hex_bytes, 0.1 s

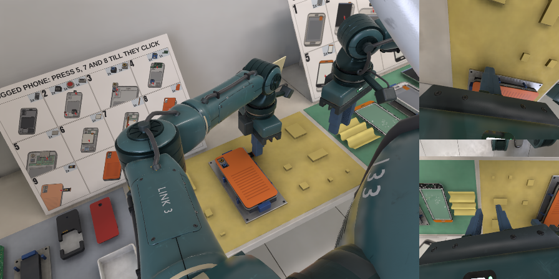R 226 502 515, 0 100 0, -79 0 -62, 30. L 43 573 523, -6 100 -3, 42 0 -91, 0. Base. Camera 1422, -9 70 70, 99 13 0

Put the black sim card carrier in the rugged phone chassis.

800800800800800800BA27EF801807800800800FFF800800800
